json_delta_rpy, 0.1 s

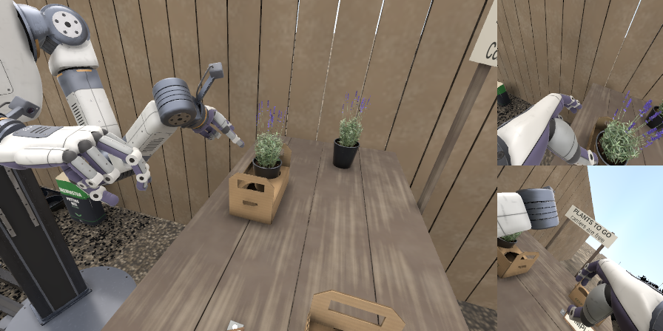R 531 82 1033, 42 35 -84, 65 53 54, 46, tips 15 17 124, 24 78 125, 6 77 125, -10 40 66, -22 39 60. L 451 425 988, 39 60 -70, 84 -54 0, 85, tips 15 3 124, 24 -97 125, 6 -97 126, -10 -40 66, -21 -39 59. Base. Camera 851 -52 1241, -52 71 -48, 80 60 2

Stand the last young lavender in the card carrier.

{"left": {"position": {"x": -7.7, "y": 17.1, "z": 1.3}, "rotation": {"roll": 0.0, "pitch": 0.1, "yaw": -4.0}, "grip": 1.00, "thumb": {"thumb_x": 0.0, "thumb_y": 3.0, "thumb_z": -1.0}, "index": {"index_x": 0.0, "index_y": -3.0, "index_z": -1.0}, "middle": {"middle_x": 0.0, "middle_y": -4.0, "middle_z": 0.0}}}
